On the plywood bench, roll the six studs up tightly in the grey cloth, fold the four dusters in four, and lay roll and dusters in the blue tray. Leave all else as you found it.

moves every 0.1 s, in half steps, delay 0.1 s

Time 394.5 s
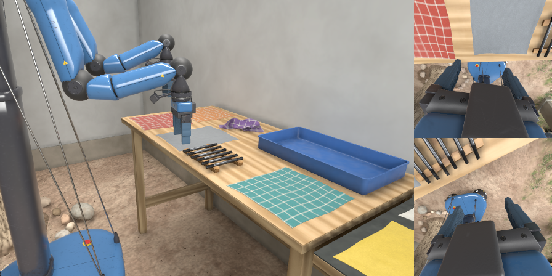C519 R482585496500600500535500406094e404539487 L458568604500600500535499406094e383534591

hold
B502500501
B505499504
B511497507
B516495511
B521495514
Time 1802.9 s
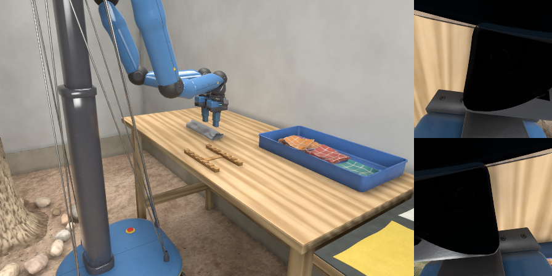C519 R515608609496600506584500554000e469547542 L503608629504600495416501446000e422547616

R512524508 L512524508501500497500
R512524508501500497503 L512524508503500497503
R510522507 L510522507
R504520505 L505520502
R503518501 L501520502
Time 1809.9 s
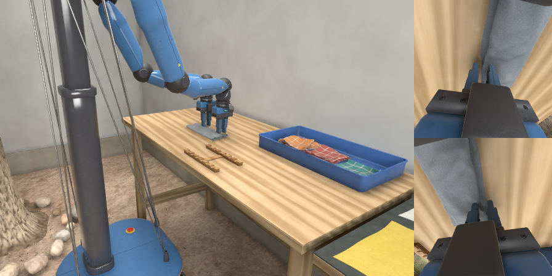C519 R522616610498600501584501555021e475544549 L503616639500600499416500446021e428545620

hold
R503524501499500498496 L501526502502498499496
hold
R501522497500500500487 L498524501500500500494
L496518500500500500488
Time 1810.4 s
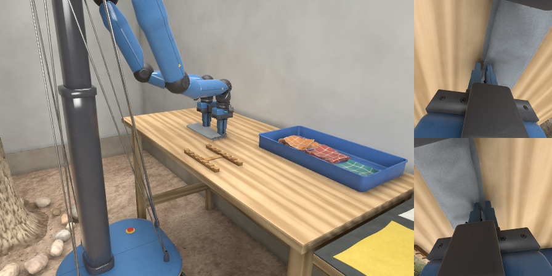C519 R523618610498600501584501554005e475544549 L504618639500600499416500445005e428545620

hold
hold
R500504500
hold
hold
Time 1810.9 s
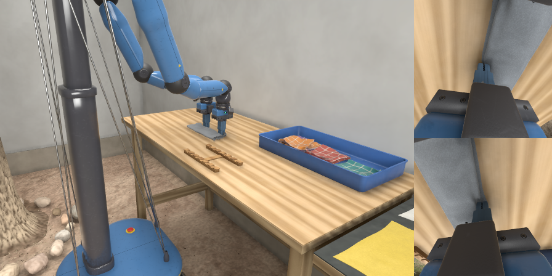C519 R523619610499600502584500554001e474544548 L504618640501600499416501445002e427545620

hold
R500498500 L497504499
R500494500 L497500499
R500488500 L497492499
R499484498 L497486499
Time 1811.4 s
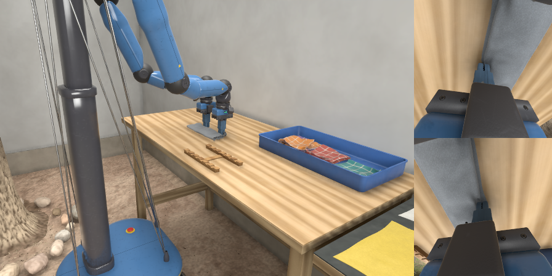C519 R522618610499600502584500554001e474545548 L504618639501600499416501445002e427545619

R497480499 L497482497
R497480497 L497478497
R497480499 L497478497
R497480499 L497480497
R495482498 L497482497
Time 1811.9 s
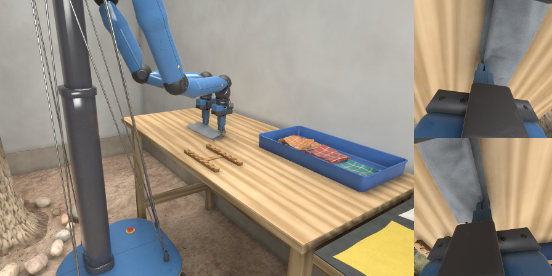C519 R522612610499600502584500554001e473545547 L503612639501600499416500445001e425546619

R493482494 L494482496499500498500
R490480491501500497500 L491480495
R487480490 L486478493501500497500
R485480491501500497500 L484478489503500497500
R483480490503500497500 L484480488503500497500
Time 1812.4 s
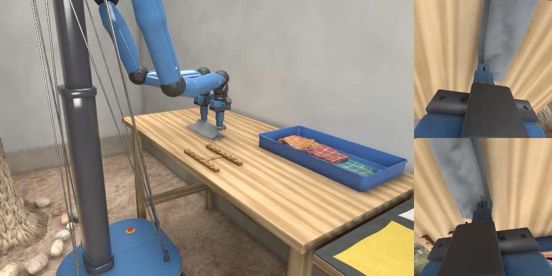C519 R520607608500600502584499554001e470547544 L501607638503600499416502445001e422547618

R482480488503500497500 L482482488503500497500
R482484488503500497500 L482484488
R482486488502500495500 L482486488501500497500
R481486486 L482486488503500497500
R479488487503500497500 L479488487503500497500
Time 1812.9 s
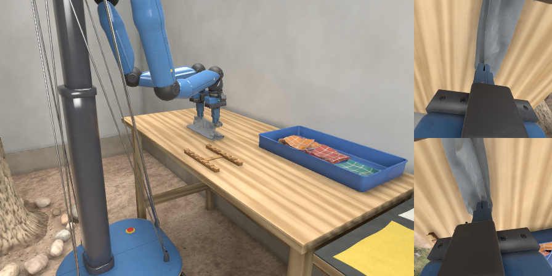C519 R514602605505600505584494554001e465549538 L495602634506600502416506445001e415549615

R479490487503500497500 L478490485503500497500
R476492484503500497500 L476490484503500497500
R476490484502500495500 L473492483502500495500
R476492484502500495500 L476492484502500495500
R476494484503500497500 L478494485503500497500
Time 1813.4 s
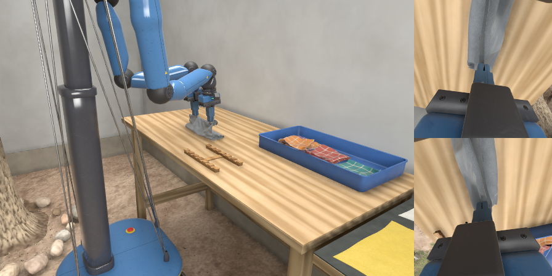C519 R508599601509599507583489554001e459551532 L489599630511599504417511446001e406551613

R481496486503500497500 L481496486503500497500
R487498490 L485496491
R491498495 L491498495
R497500499
hold
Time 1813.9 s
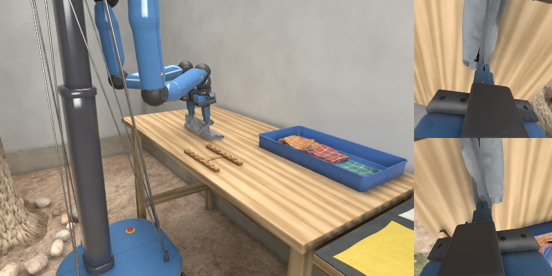C519 R504598598511599509583486554001e456552526 L485598627513599506417514446001e400552611

hold
hold
R494502496502500499500 L494502496501500497500
R488504492503500497500 L488504492503500497500
R482506488502500495500 L483506490503500497500
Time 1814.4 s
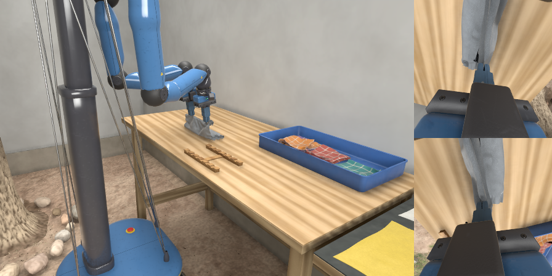C519 R503598598511599510583486554001e455552526 L484598627513599506417515446001e399552611

R478508485502500495500 L479508487502500495500
R476508484505500496500 L478510484504500494500
R475510483505500496500 L475510483504500494500
R475512483502500495500 L475510483504500494500
R476514484502500495500 L476512484502500495500
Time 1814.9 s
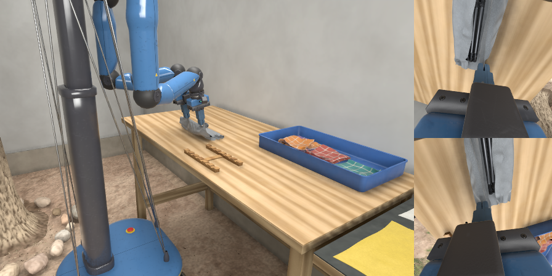C519 R498601594515598512582481553001e450552518 L479600623518598509418520446001e389552610

R478514485504500494500 L478514485502502495500
R481512486505500496500 L479514487503500497500
R483512490503500497500 L483514490503500497500
R485514491503500497500 L485514491502500495500
R484518489503500497500 L487516490502500495500
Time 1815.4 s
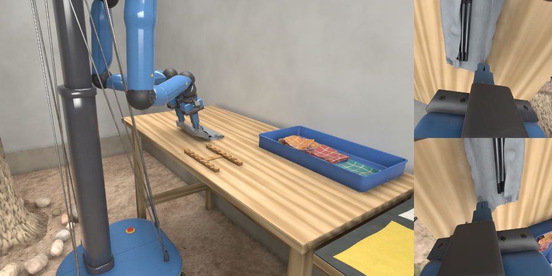C519 R492604590520597515581475553001e447551510 L472605619522597512419525447001e380551610

R485518491503500497500 L485518491503500497500
R487518490503500497500 L485518491503500497500
R488518492503500497500 L488518492503500497500
R488518492503500497500 L490516491503500497500
R490516493501500497500 L490516493
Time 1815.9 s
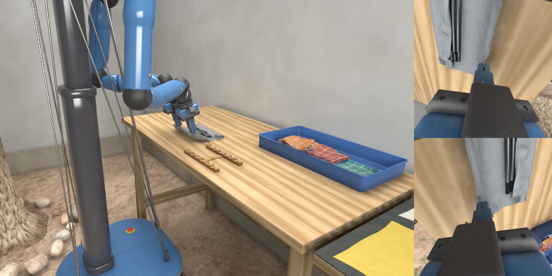C519 R488610588523596518580471552001e445550504 L469610617526596515420529448001e375550611

R491516495501500497500 L491516495501500497500
R491516495 L491516495
R493512494 L493514494
R493512494 L494512496
R494512496 L494512496
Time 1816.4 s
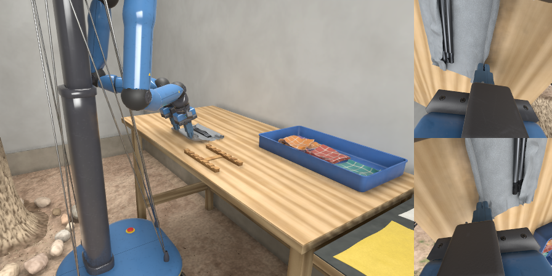C519 R486614586525595518580469552001e444550501 L467614615527595515420531448001e372550612

R495510498 L494512496
R497508497 L495510498
R497506499 L497506499
hold
hold
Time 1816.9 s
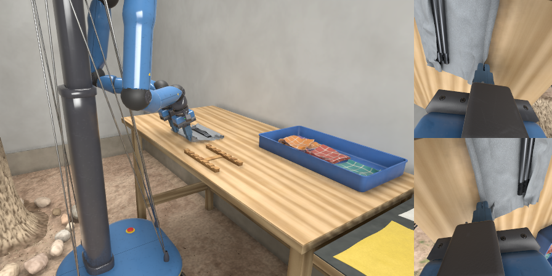C519 R485616586525595518580469552001e445550500 L465616615527595515420531448001e371549612

hold
R500500500500500500510 L500500500500500500510
R500500500500500500508 L500500500500500500507
hold
L500500500
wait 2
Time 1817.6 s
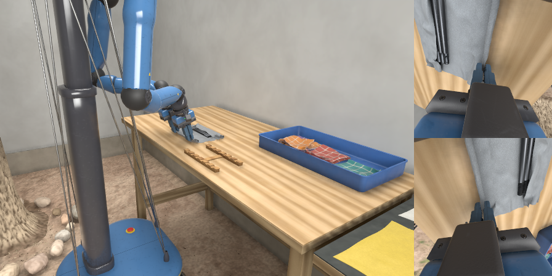C519 R485616586525595518580469552008e445550500 L466617615527595515420531448007e371549612

R500500500500500500507 L500500500500500500508
hold
hold
R500500500
hold
hold
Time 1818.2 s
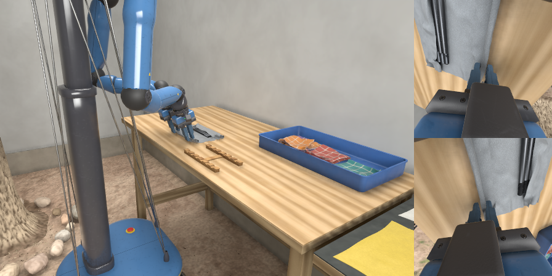C519 R485616586525595518580469552015e445550500 L466617615527595515420531448015e371549612

R500498500 L500498500
R500492500498500501500 L500492500
R500486500497500503500 L500486500499500503500
R500482500498500505500 L500482500496500506500
R503480501496500506500 L502480499496500506500
R503484501496500506500 L503484501496500506500
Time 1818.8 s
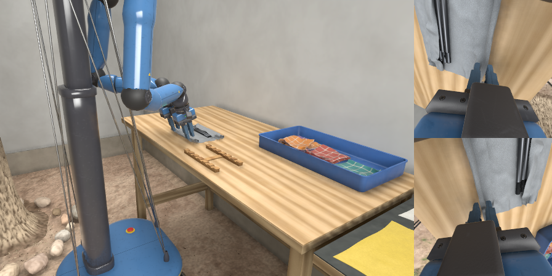C519 R485613586522596517581472552015e444550501 L466613615524596514420528447015e372550612

R503490503496500506497 L503490503496500506497
R506498508494500507500 L507496506497500508500
R507502516494500507494 L512502508497500508500
R511504519494500507500 L518504512495500509496
R512504523493500505500 L521504513497500508494
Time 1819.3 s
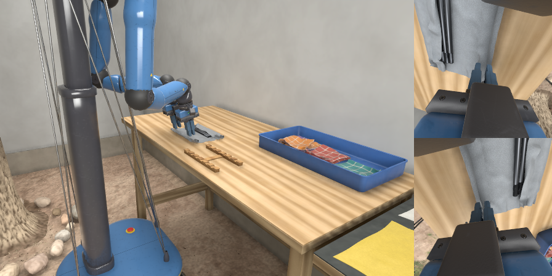C519 R486612588516598512582480553008e446551506 L468612616518598510418520447007e377551610

R513504525493500505500 L519506514497500508500
R510506522495500504492 L516506512498500505495
R507506516497500503500 L513506510500500504500
R504508509 L509508505499500503500
R503512503 L505510502
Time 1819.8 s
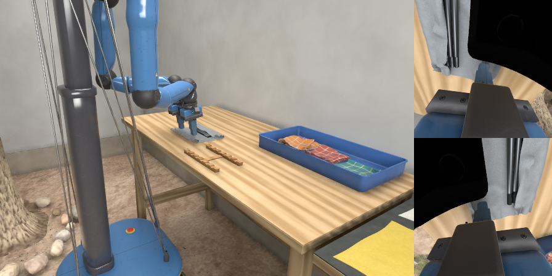C519 R489614594512599508583486554000e450552516 L473614619512599508417514446000e385552610

R503514501 L500516500
R501516502 L500518500
R500516500 L500516500
R500514500 L500512500
R500508500 L500508500
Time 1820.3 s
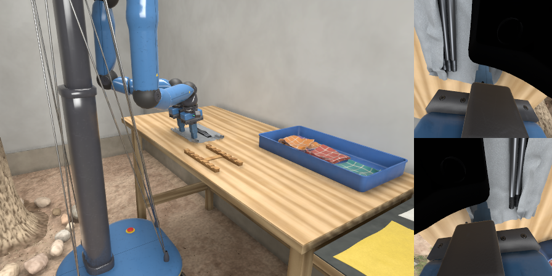C519 R489618594512599508583486554000e450552517 L473618620512599508417514446000e386552610

L500504500
hold
hold
R497500499 L497502499
R496500495 L495502498
R493500494 L493502494
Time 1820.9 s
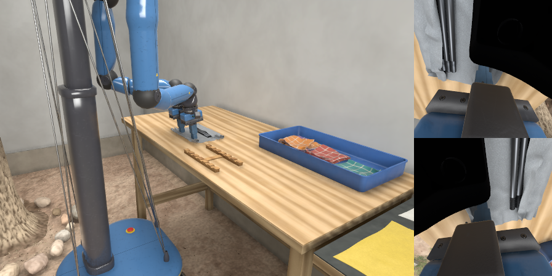C519 R489619594512599508583486554000e450552517 L473619619512599508417514446000e386552610

R491500495 L490502493
R491500495 L489502494
R490500493 L486502493
R488500492 L485502491
R485500491 L485502491
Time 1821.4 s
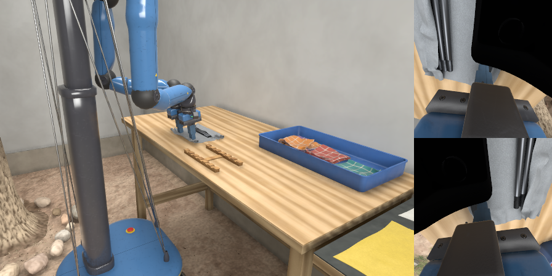C519 R487619593512599508583486554000e449552515 L471619618512599508417514446000e384552610

R485500491 L485502491
R487500490 L483502490
R485500491 L482502488
R484500489 L482502488
R484500489 L482502488
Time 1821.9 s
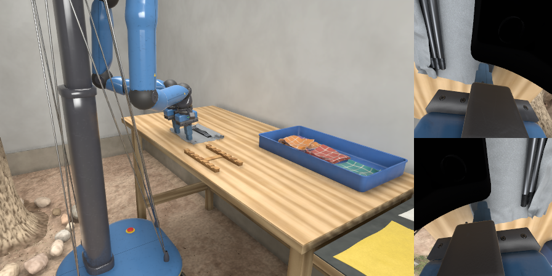C519 R483619590512599508583486554000e448552511 L467619616512599508417515446000e380551610

R483500490 L482502488
R482502488 L482502488
R484500488 L479502487
R482500488 L479502487
R482502488 L479502487
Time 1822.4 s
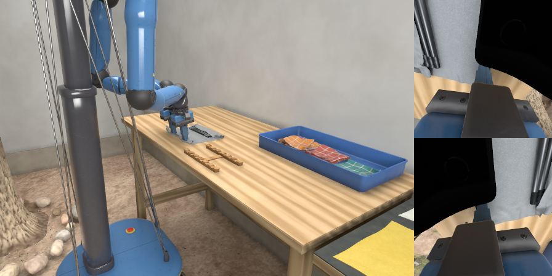C519 R479619587512599508583486554000e447551507 L462619613512599508417515446000e376550611

R483500490 L479502487
R482500488 L480502489
R484502488 L480502489
R484500489 L480502489
R485500491 L480502489
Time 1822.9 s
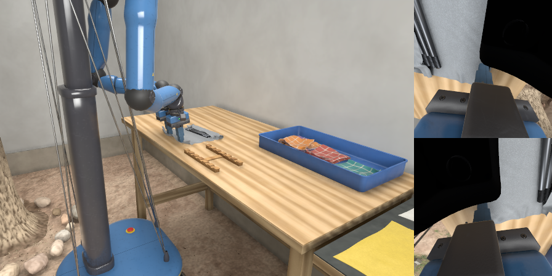C519 R474619584512599508583485554000e447550503 L458619610513599508417515446000e372550612

R486500493 L480502489
R488500492 L483502490
R488500492 L483504492
R488500492 L485504491
R490500493 L485502491
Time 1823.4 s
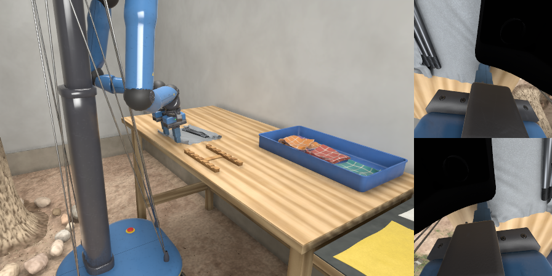C519 R470619582512599508583486554000e447550500 L454619607513599508417515446000e368549614

R494500496 L489502494
hold
hold
hold
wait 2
R500494500 L498498501
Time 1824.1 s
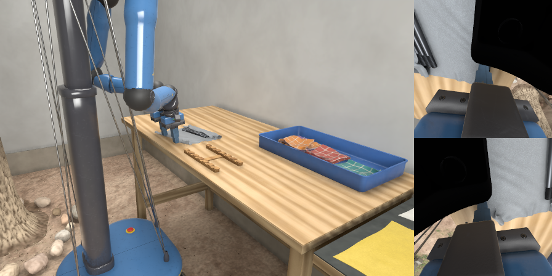C519 R469619581512599508583486554000e447550498 L452619606512599508417514446000e367548615

R500490500 L498494501
R500488500 L499490498
R499488498 L499486498
R499490498 L500488500
R498492501498500501510 L501492502500500500510
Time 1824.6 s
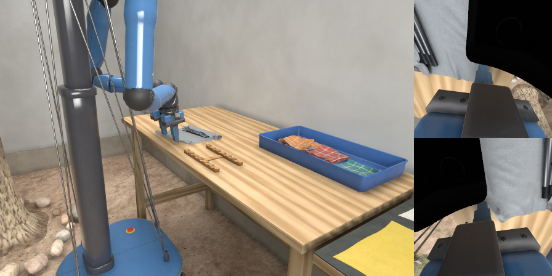C519 R469616581512599508583486554000e447549498 L452617606512599508417514446000e367548615

R501496508497496503506 L497496503499496503506
R504498514497492503508 L494498507495492504508
R506500524494486507500 L492500512494486507500
R507500532491482510511 L488500516493482510500
R506500534491480510500 L486500517491480510500
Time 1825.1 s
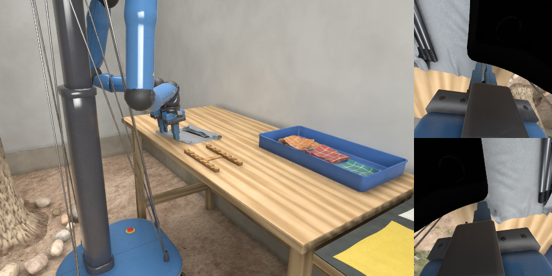C519 R469615584508600506580490560000e448550503 L451616608508599506420510441010e367548613

R507498532493480510513 L488500516491480510500
R504498524494486507500 L490500513495484509500
R503500516496490506500 L492502508496490506507
R501504508 L495504504499494503500
R501506502 L498506501
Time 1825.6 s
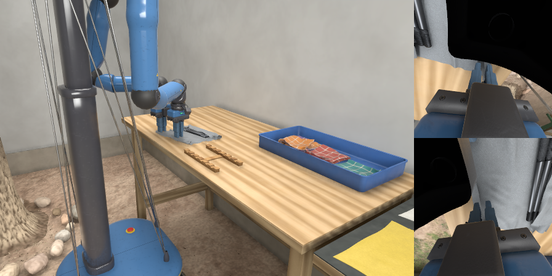C519 R471615591500600500571500571013e450552514 L448616611500600500429500429012e369549610

R500510500 L500510500500500500500
R500514500 L500514500
R500512500 L500512500
R500510500 L500510500
L500506500
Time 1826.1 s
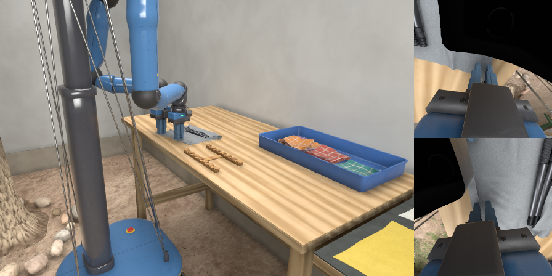C519 R471618592499600500570501572013e450552515 L448619612499600500431499428013e369549610

R500502500 L500504500500500500497
L500504500500500500496
L500504500500500500509
L500504500500500500490
L500504500500500500504
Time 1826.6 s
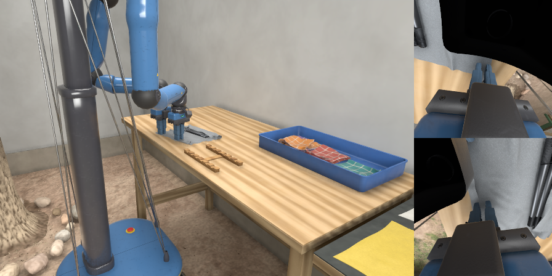C519 R471619592499600500570501572013e450552515 L448619612500600499431499428008e369549610

hold
hold
R500502500500500500497
R500502500500500500509 L498504501
hold
